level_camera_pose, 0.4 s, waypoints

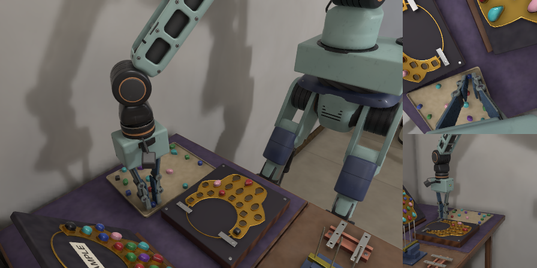R -128 465 461, 0 100 0, -81 0 -59, 12. Base. Camera 494, -2 54 84, 100 3 0
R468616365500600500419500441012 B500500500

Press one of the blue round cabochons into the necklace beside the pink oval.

R470612366500600500419500441008
